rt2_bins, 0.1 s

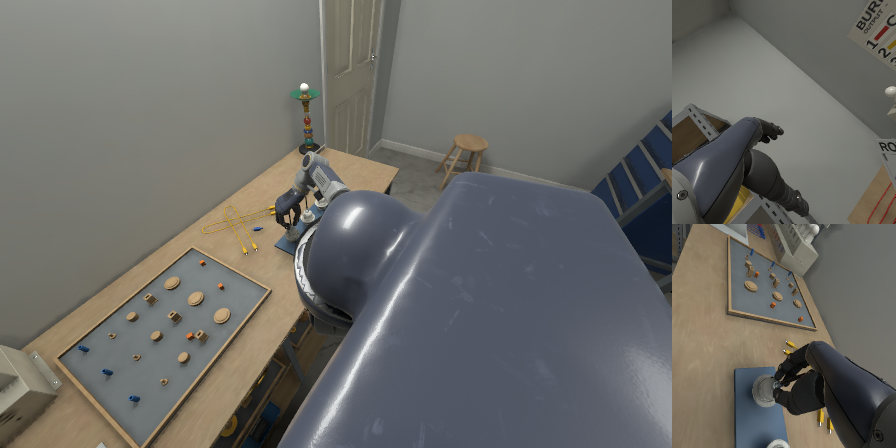R 413 -578 104, 0 0 -100, 71 70 0, 8, tips 15 35 124, 24 59 125, 7 58 126, -10 40 66, -22 39 59. L 398 457 393, 34 71 -62, -45 -46 -77, 96, tips 15 12 123, 21 -106 124, 4 -106 125, -13 -107 122, -28 -104 102. Base. Head -70 46. Camera 59 -77 721, 24 -65 -72, -94 -34 0

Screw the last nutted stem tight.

0 127 128 128 128 128 125 253 128 130 128 128 127 128 128 125 127 128 128 128 128 128 128 128 128 128 128 128 128 0 128 128 128 128 128 128 128 128 128 128 128 128 128 128 128 128 128 128 128 128
